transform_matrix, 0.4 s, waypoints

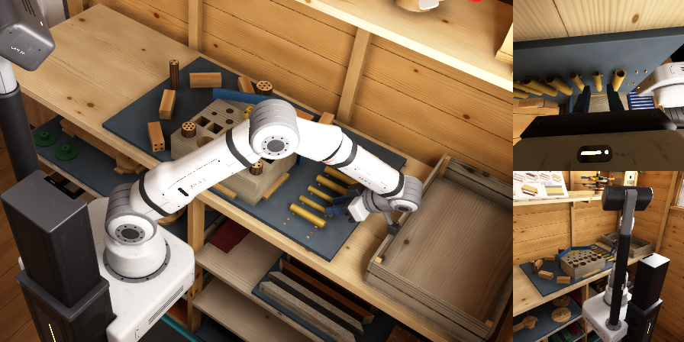R 444 -329 939, -1 70 -71, -100 -2 -1, 30. Base. Camera -523 -658 2049, 60 36 -71, 58 -81 9
matrix: 0.017 -1.000 -0.008 0.444 -0.709 -0.017 0.705 -0.329 -0.705 -0.006 -0.709 0.939; gripper: 0.030
base: 0.000 0.000 0.000

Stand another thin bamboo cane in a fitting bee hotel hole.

matrix: 0.018 -1.000 -0.004 0.445 -0.706 -0.016 0.708 -0.331 -0.708 -0.010 -0.706 0.935
